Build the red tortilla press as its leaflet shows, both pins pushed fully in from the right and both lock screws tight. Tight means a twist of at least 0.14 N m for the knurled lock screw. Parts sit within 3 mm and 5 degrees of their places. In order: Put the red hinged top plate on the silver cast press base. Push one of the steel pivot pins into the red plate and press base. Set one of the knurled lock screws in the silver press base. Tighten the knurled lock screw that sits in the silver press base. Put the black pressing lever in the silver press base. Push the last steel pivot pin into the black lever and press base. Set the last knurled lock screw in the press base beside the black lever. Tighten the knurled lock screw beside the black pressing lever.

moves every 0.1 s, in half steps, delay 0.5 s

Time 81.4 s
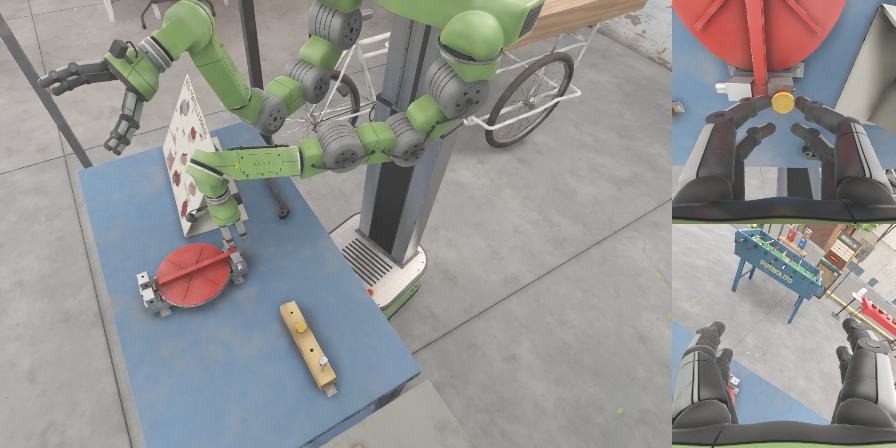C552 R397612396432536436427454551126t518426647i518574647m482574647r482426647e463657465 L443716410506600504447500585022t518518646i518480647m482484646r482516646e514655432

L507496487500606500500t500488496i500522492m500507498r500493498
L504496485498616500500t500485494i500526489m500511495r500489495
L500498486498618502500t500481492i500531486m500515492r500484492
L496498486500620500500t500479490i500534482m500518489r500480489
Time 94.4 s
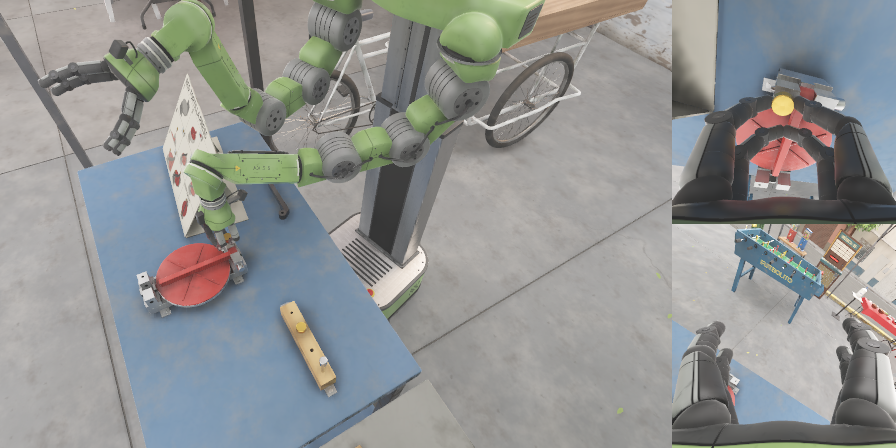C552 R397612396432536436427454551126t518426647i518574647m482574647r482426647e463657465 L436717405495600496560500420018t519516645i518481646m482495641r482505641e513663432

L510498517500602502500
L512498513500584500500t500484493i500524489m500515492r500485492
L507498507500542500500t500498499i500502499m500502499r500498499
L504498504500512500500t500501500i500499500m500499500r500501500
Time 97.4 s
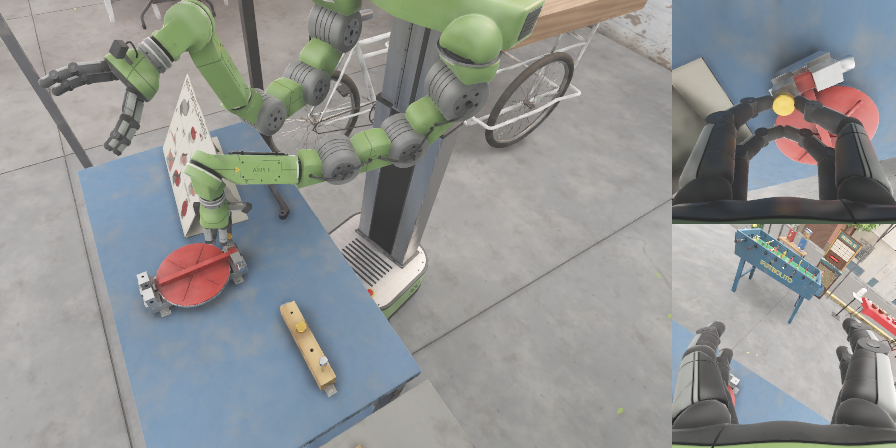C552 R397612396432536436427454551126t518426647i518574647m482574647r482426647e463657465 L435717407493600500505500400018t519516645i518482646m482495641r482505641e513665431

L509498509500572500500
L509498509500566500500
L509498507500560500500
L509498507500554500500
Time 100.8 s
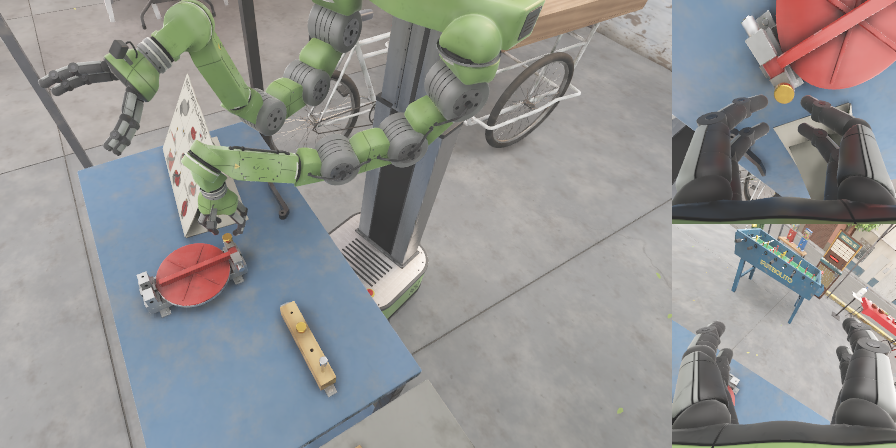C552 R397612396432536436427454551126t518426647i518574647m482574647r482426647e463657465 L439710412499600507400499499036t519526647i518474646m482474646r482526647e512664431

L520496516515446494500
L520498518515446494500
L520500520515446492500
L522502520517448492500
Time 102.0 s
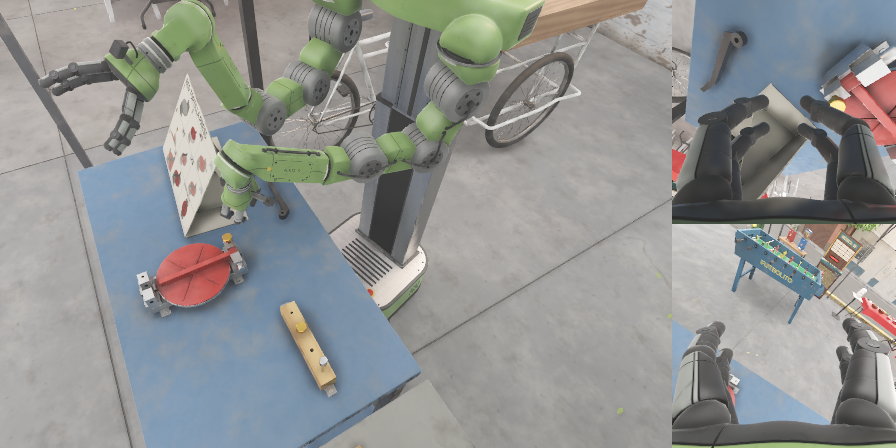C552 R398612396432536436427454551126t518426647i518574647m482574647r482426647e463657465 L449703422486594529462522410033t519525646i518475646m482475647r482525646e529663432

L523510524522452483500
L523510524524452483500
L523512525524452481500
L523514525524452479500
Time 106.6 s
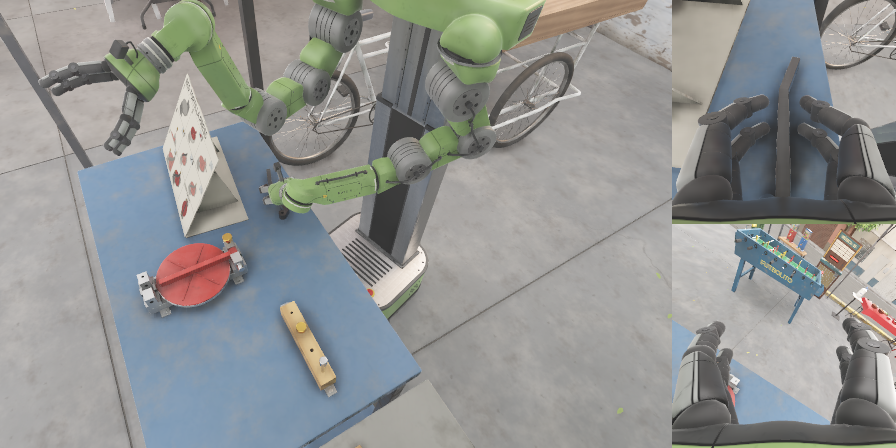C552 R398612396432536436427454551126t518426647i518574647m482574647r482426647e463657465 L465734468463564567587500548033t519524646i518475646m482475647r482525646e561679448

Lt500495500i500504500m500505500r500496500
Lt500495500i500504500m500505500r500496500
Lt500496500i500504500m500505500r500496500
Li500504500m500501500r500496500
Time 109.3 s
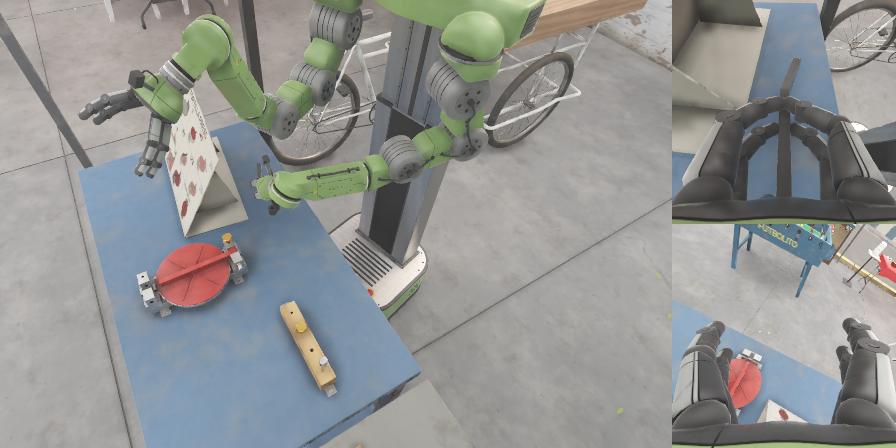C552 R409628394434554448426466558126t518426647i518574647m482574647r482426647e471658462 L457720460463564567588500548000t518505644i518494643m482488647r482514646e554675444

R528564497504508485500
R518544498503506492500
R512522499502502496500
R506504501
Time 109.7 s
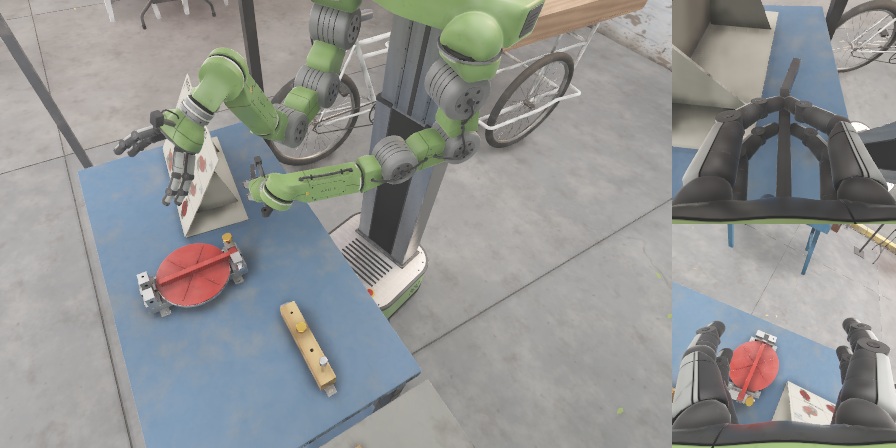C552 R416645393437563455427472562126t518426647i518574647m482574647r482426647e478666463 L454719457463564567588500548000t518505644i518494643m482488647r482514646e550673442

hold
hold
hold
hold
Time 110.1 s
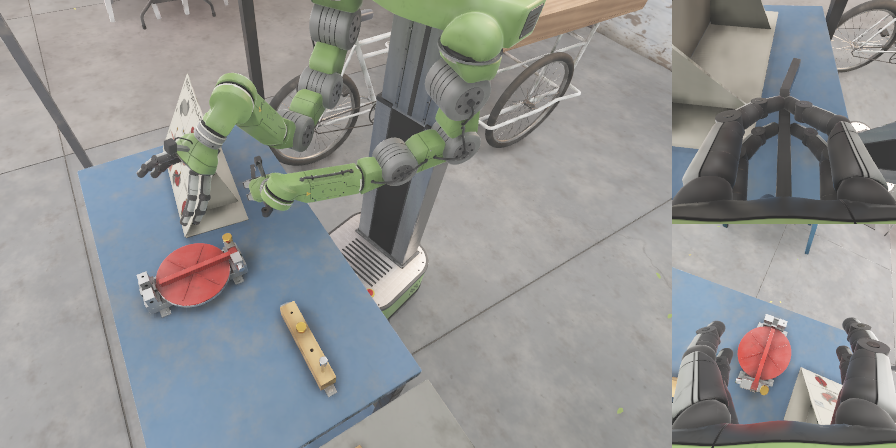C552 R423660392441571461429477566126t518426647i518574647m482574647r482426647e482671464 L454719457463564567587500548000t518505644i518494643m482488647r482514646e550675442

R500498502
hold
hold
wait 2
B500501502
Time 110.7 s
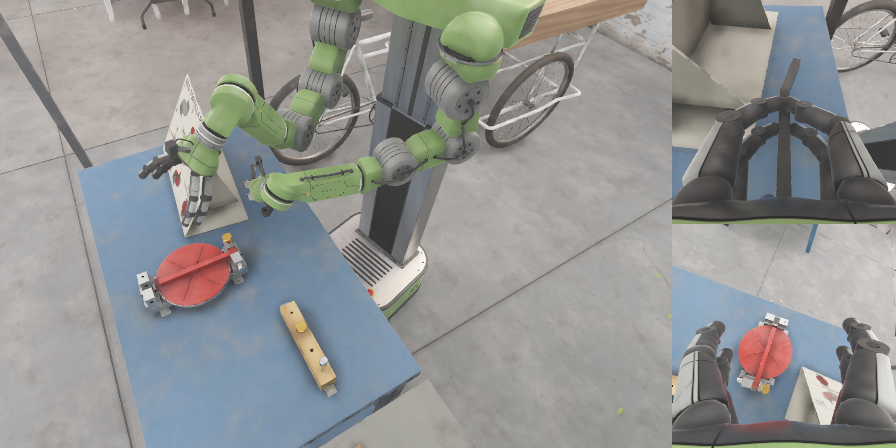C552 R423660392442571461428477566126t518426647i518574647m482574647r482426647e482671465 L454719457463564567587500548000t518505644i518494643m482488647r482514646e550675442

B500501504
B500502506
R502498502 B500503509
B500503510
B499503511
B499504513
B500505515
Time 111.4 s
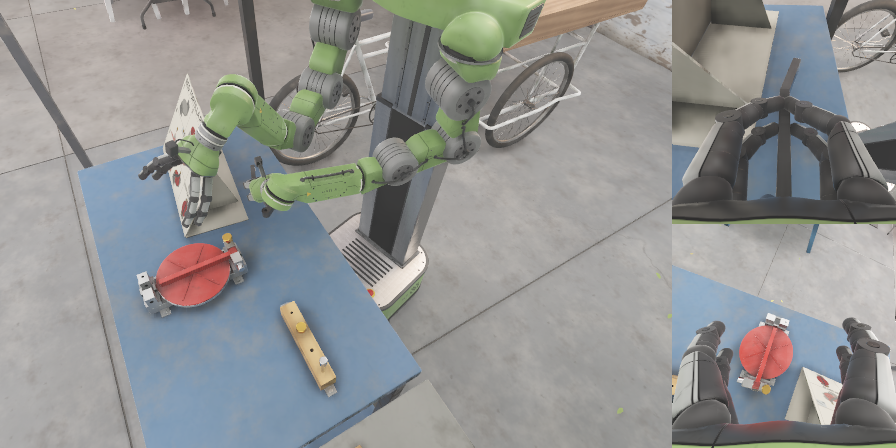C552 R423660391442571461428477566126t518426647i518574647m482574647r482426647e482671464 L454719457462564567587500549000t518505644i518494643m482488647r482514646e550675442

L502498502 B500505516
B499505516
B499505516
B500506517
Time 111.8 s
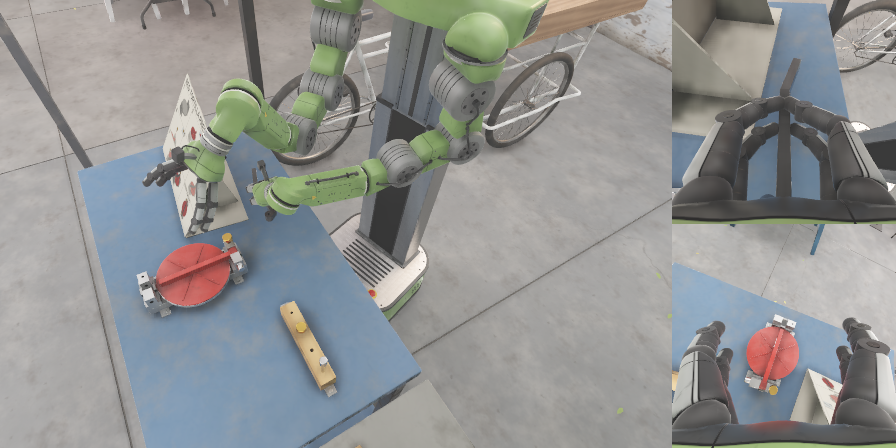C552 R427660387443571460427477564126t518426647i518574647m482574647r482426647e484671461 L456719453461564566586500551000t518505644i518494643m482488647r482514646e553675441

B500506517
B500505517
B499505516
B499505515
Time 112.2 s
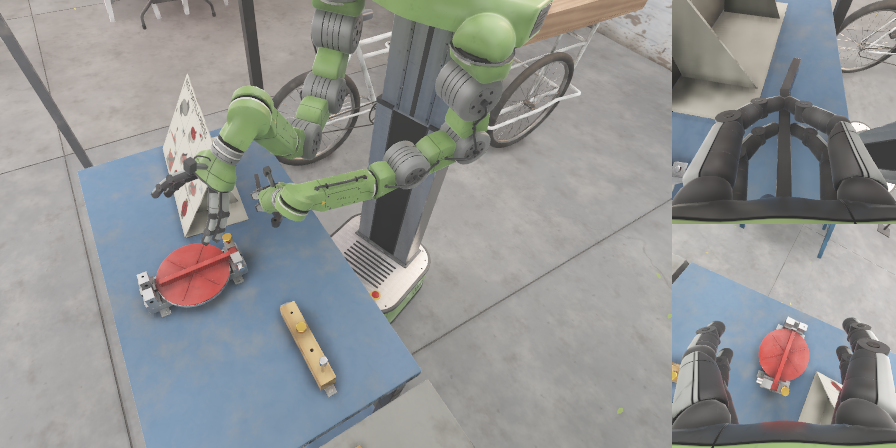C552 R435660379445571457423477560126t518426647i518574647m482574647r482426647e488671456 L461719447457564564583500555000t518505644i518494643m482488647r482514646e558675440

B500504514
B500504513
B500504512
B500503510
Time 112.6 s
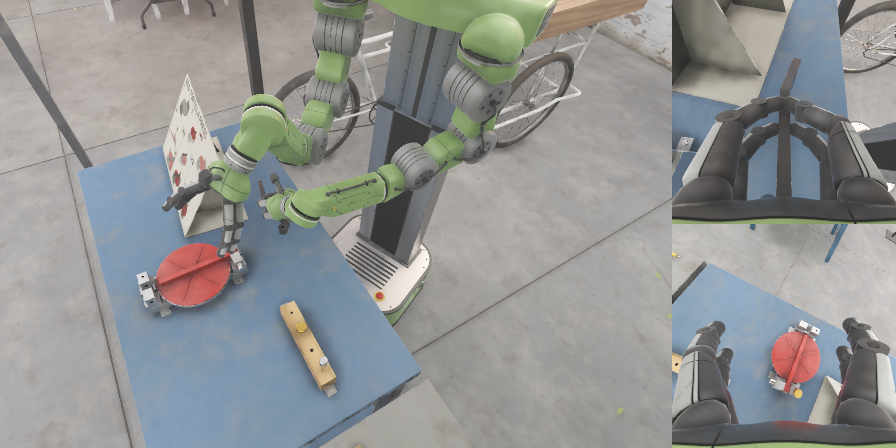C552 R443660371447571454420477556126t518426647i518574647m482574647r482426647e492671451 L466719440454564562580500560000t518505644i518494643m482488647r482514646e563675438

B500502508
B499502506
B499502504
hold
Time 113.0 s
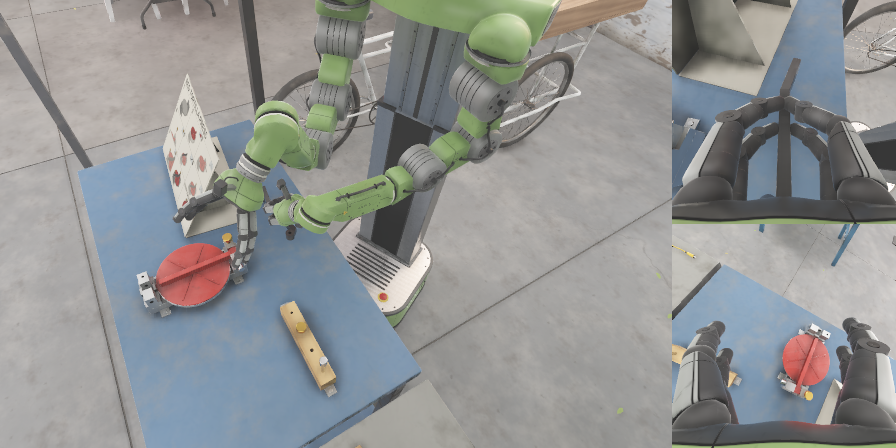C552 R451660365449571451418477552126t518426647i518574647m482574647r482426647e496671447 L470719435451564559578500563000t518505644i518494643m482488647r482514646e567675437

B500500501
B500500503
B500501505
B500502506
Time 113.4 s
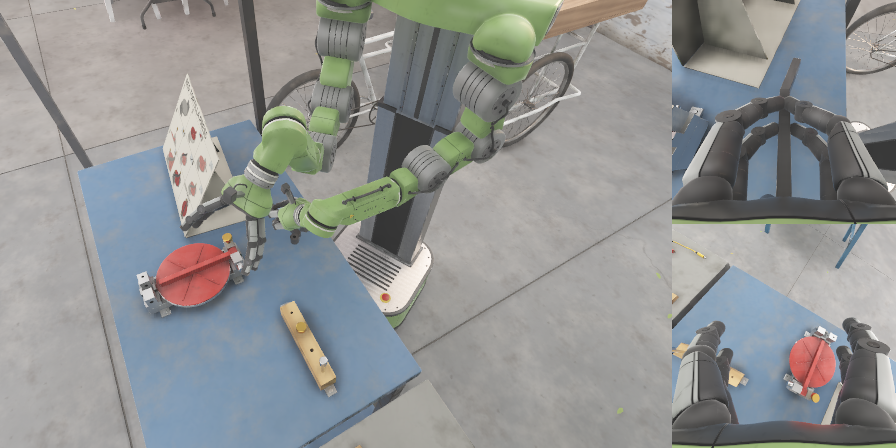C552 R455660361451571450417477550126t518426647i518574647m482574647r482426647e499671445 L473719432450564558576500565000t518505644i518494643m482488647r482514646e570675437

B500503508
B500504511
B500504512
B500504513
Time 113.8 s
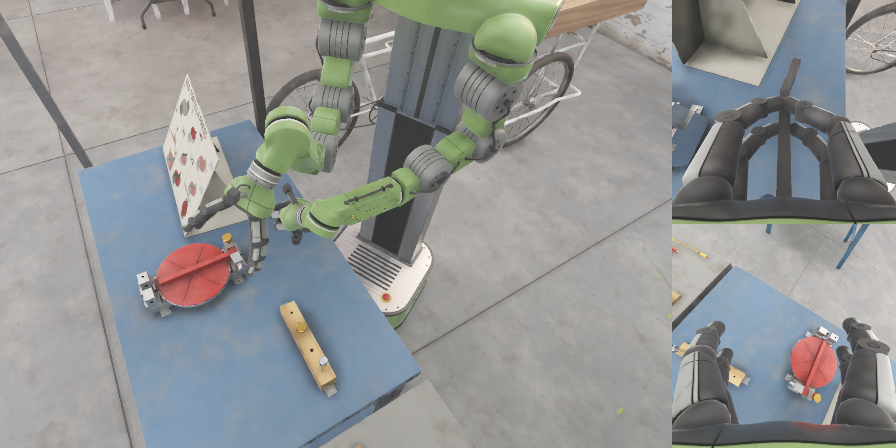C552 R456660361451571450416477550126t518426647i518574647m482574647r482426647e499671444 L473719431449564558575500566000t518505644i518494643m482488647r482514646e570675437

B500505515
B499505516
B499505516
B500505517
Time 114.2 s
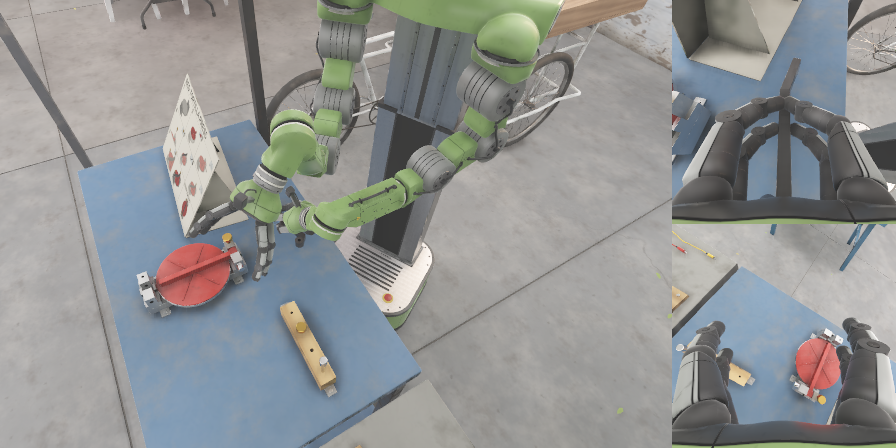C552 R461660358452571449415477548126t518426647i518574647m482574647r482426647e502671442 L476719428448564557574500568000t518505644i518494643m482488647r482514646e573675436

B500505517
B499505517
B499506517
B500505516
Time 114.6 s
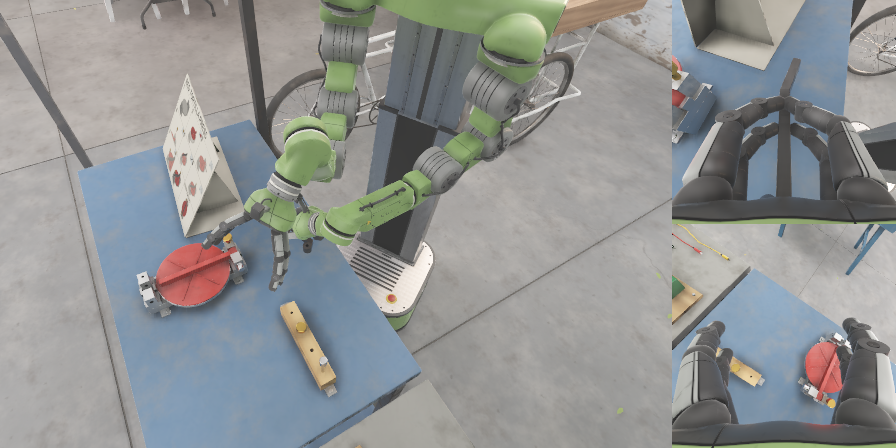C552 R469660352455571447413477544126t518426647i518574647m482574647r482426647e506671438 L481719423446564554571500571000t518505644i518494643m482488647r482514646e577675435

B500505515
B499504514
B499504512
B500504511
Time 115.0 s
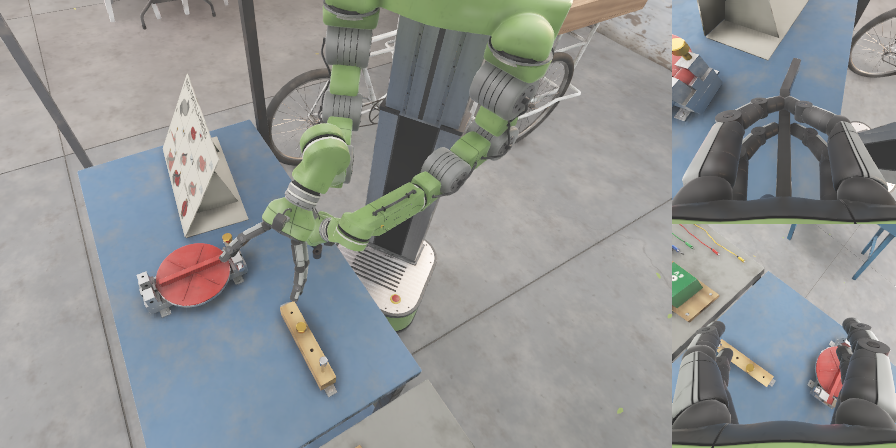C552 R479660346457571444411477539126t518426647i518574647m482574647r482426647e511671434 L487719418443564551567500574000t518505644i518494643m482488647r482514646e583675435

B500503509
B500502507
B500502505
B500501503
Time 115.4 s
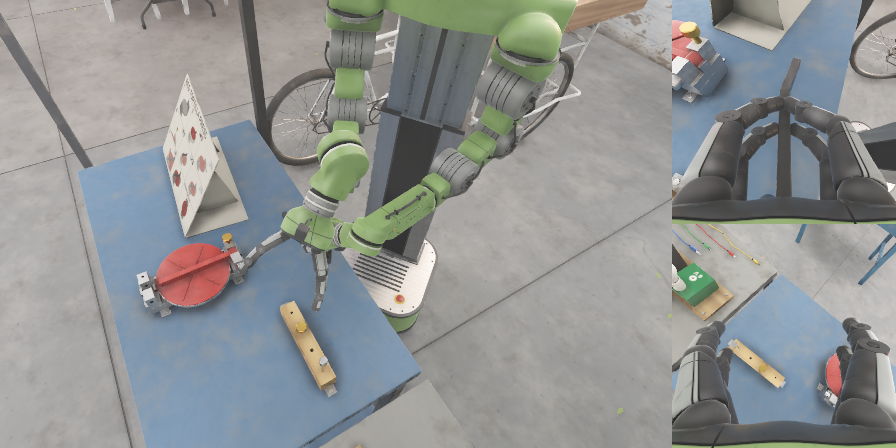C552 R487660342460571443409477535126t518426647i518574647m482574647r482426647e516671431 L492719414441564549564500577000t518505644i518494643m482488647r482514646e587675435

B500500502
B500501503
B500502505
B500503508
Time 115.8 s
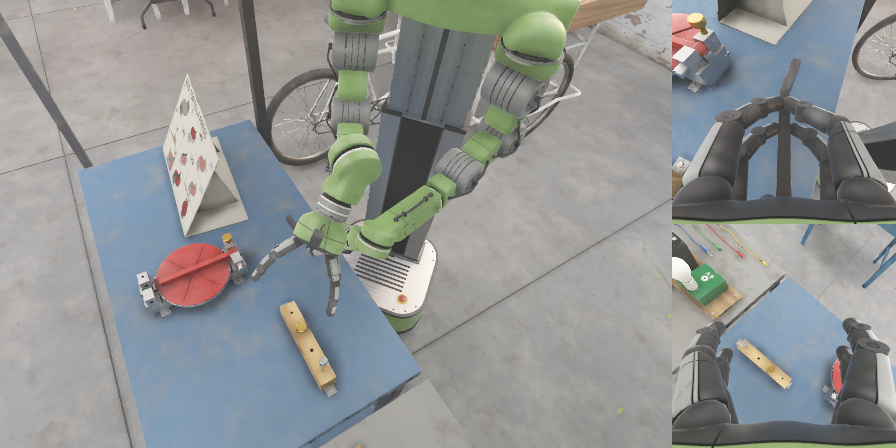C552 R493660338462571441408477532126t518426647i518574647m482574647r482426647e519671429 L496719411439564547561500579000t518505644i518494643m482488647r482514646e590675435

B500503511
B499504514
B499505515
B500505516
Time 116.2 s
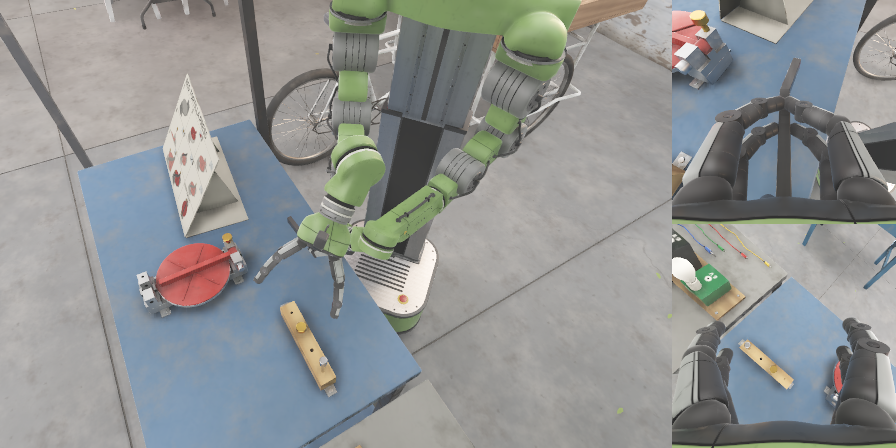C552 R495660338462571441408477531126t518426647i518574647m482574647r482426647e520671428 L497719410439564546560500580000t518505644i518494643m482488647r482514646e591675435

B500505515
B499505514
B499504512
B500503510
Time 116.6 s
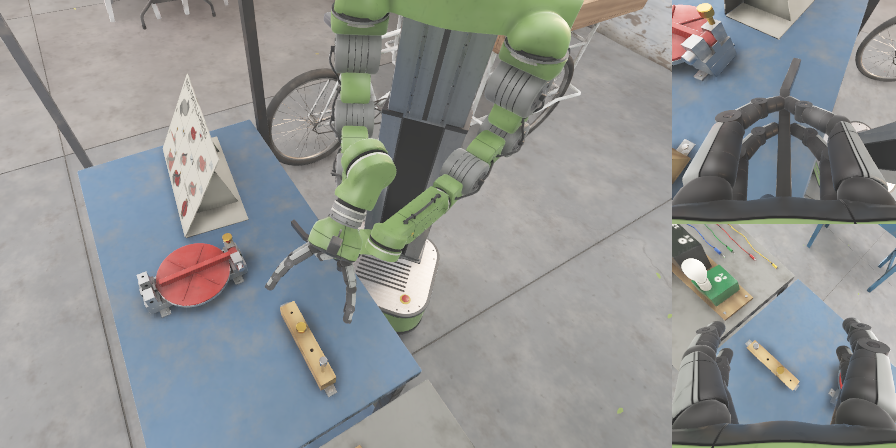C552 R500660335464571440407477529126t518426647i518574647m482574647r482426647e523671426 L501719408437564545558500581000t518505644i518494643m482488647r482514646e594675435

B500502507
hold
hold
hold
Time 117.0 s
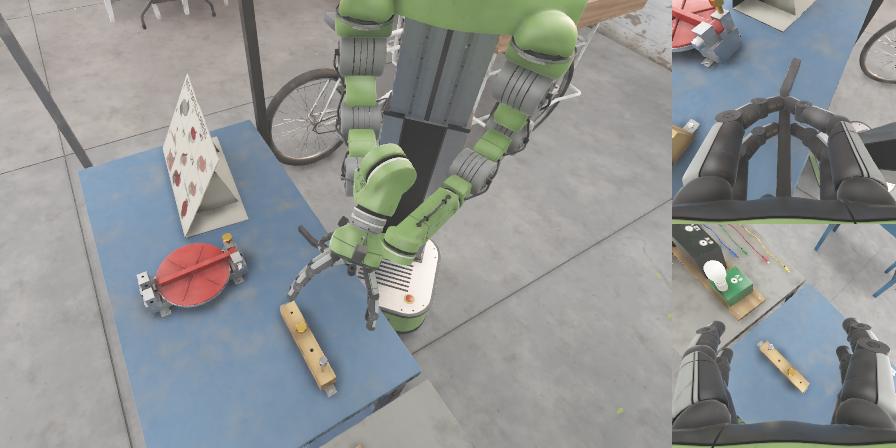C552 R510660331467571438406477525126t518426647i518574647m482574647r482426647e529671423 L507719404435564542554500584000t518505644i518494643m482488647r482514646e599675436

hold
hold
hold
L506484497506490499500
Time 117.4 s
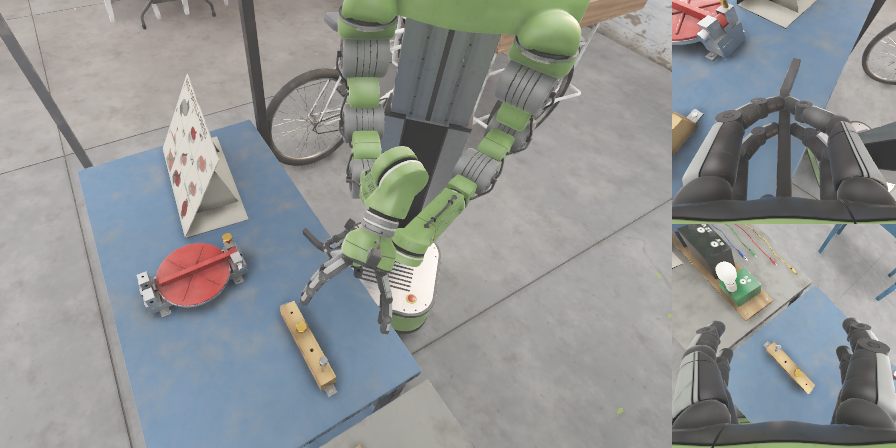C552 R516660329468571437405477522126t518426647i518574647m482574647r482426647e531671422 L511719402434564540552500585000t518505644i518494643m482488647r482514646e601675436

L509468489514480498500
L521458471526470497500e516498498
R500496504t500503500i500497500m500497500r500503500 L533454454534460498500e520502496
R503490506499506492500t500508500i500492500m500492500r500508500e500498500 L540456443538456500500e521508491
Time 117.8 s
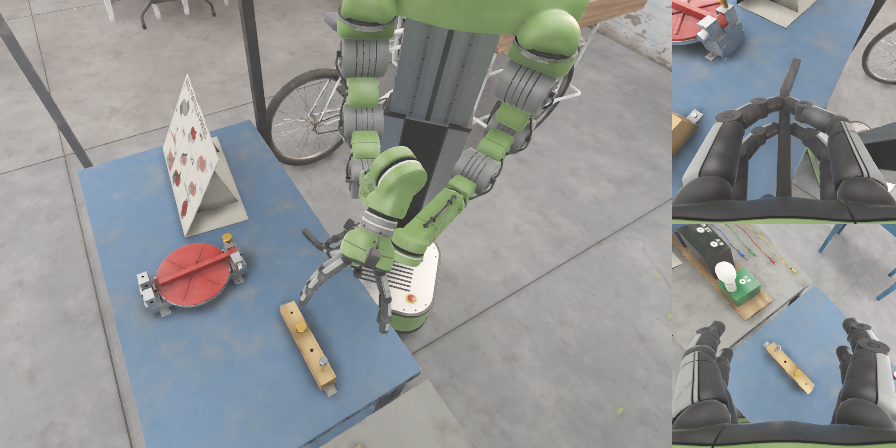C552 R515660330468571437405477522126t518426647i518574647m482574647r482426647e531671422 L510719402434564540552500585000t518505644i518494643m482488647r482514646e601675436

R505484511498512482500t500512500i500488500m500488500r500512500 L543460437540456499500e519502488
R507490525499520470500t500510500i500489500m500489500r500511500 L545468434542458501500e516498482
R511496539497526460500t500508500i500489500m500489500r500511500 L544466430543460503500e515498476
R514508547499530458500t500506500i500489500m500489500r500511500 L546470430543462503500e513502472
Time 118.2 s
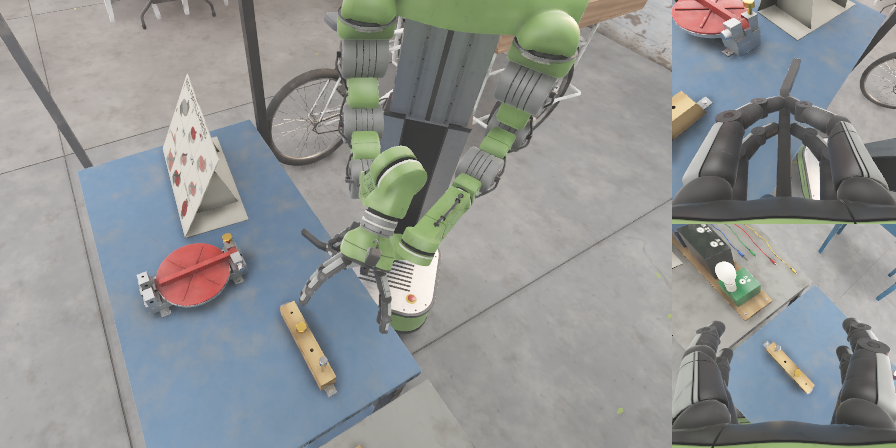C552 R515660330468571437405477522126t518426647i518574647m482574647r482426647e531671422 L514712397428560536536487592000t518505644i518494643m482488647r482514646e604674437

R516516550501530458500t500505500i500489500m500489500r500511500 L546472428545462503500e513494470
R518524552503532457500t500506500i500489500m500489500r500511500 L548472426547464505500
R518530552505534459500t500507500i500489500m500489500r500511500 L548474428547466507500
R518536552505534459500t500508500i500489500m500489500r500511500 L546476430547468509500
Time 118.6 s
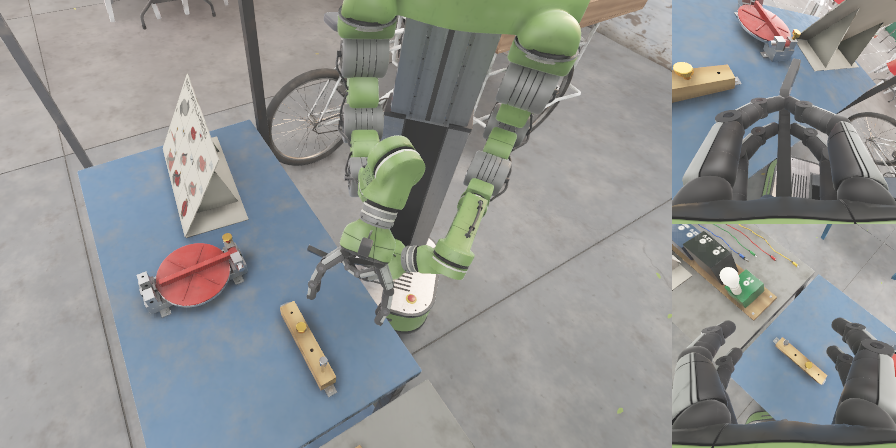C552 R517658333474575440406494533105t518439647i518560647m482560647r482440647e530669422 L523703382417549528505457590000t518505644i518494643m482488647r482514646e608675434

R518540550507534459500t500508500i500489500m500489500r500511500 L543478435545470509500
R517546546509534461500t500509500i500488500m500488500r500512500 L532482450535476506500
R515554539510532463500t500509500i500488500m500488500r500512500 L522486467523484503500
R510552521507522475500t500509500i500489500m500489500r500511500 L511492487
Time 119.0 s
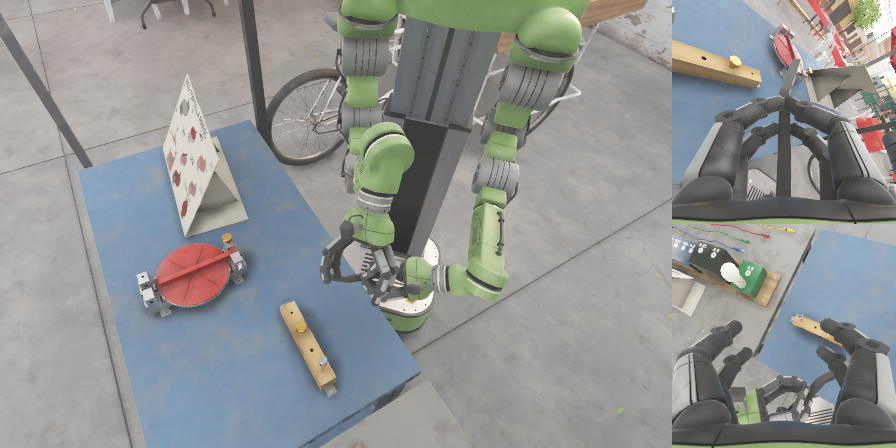C552 R521662344485582444419522554084t518447647i518547647m482547647r482453647e528671426 L533697365409538519485429568000t518505644i518494643m482488647r482513646e611673428

R507540505505512487500t500512500i500494500m500494500r500506500 L502498498502498500500
R502522500t500512500i500496500m500496500r500504500
R500506500t500503499i500494498m500494498r500506498 L500498502
Rt500510497i500482494m500482494r500518494
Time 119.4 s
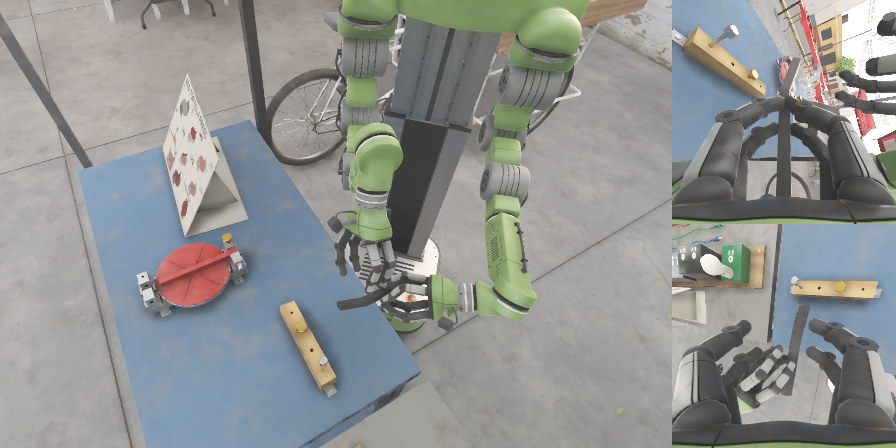C552 R525672354497587451445540573060t518458647i518533647m482533647r482467647e527676433 L541693352405528511479411540000t518505644i518494643m482488647r482513646e614670421

Rt500502500i500499500m500499500r500501500
Rt500509498i500493498m500493498r500507498
Rt500500501i500510503m500510503r500490503
hold
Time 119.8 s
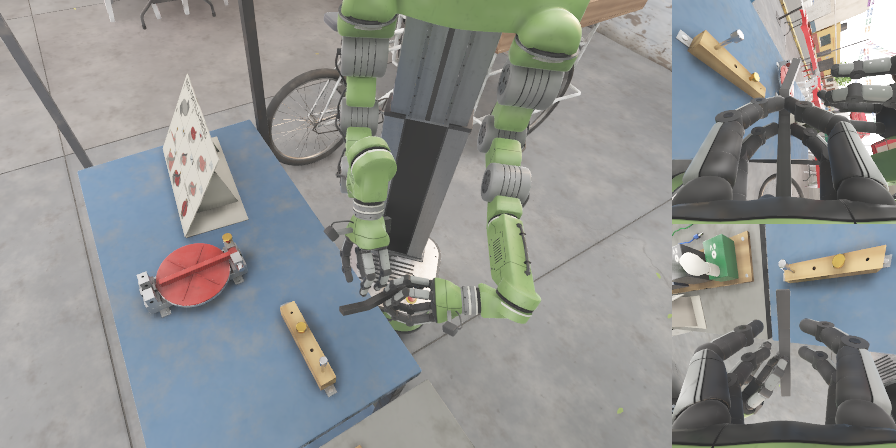C552 R526679355501588453455542579038t518471647i518525647m482525647r482475647e526682436 L542692350404527510478410537000t518505644i518494643m482488647r482513646e615670420

R498500504i500508502m500508502r500492502
hold
hold
hold
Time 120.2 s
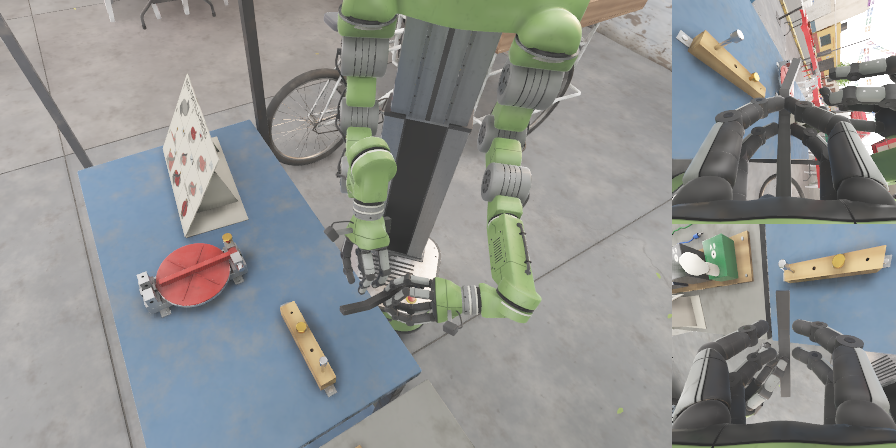C552 R526679355501588453455542579025t518476646i518517645m482517645r482483645e526682435 L542692350404527510478410537000t518505644i518494643m482488647r482513646e615670420

R501512494
R502528486
R502534484500500498500e500518500
R502536484
R502532486
